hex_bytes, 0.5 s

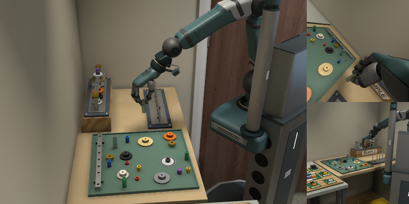R -37 702 1242, 0 100 -1, -97 -1 -24, 7, tips 16 36 124, 24 57 125, 6 58 126. Base. Camera 1641, 0 49 87, 100 0 0

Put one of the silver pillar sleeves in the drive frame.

6C84D77527E87FE8ADFFF8008008008008008008047EB7F9800800800
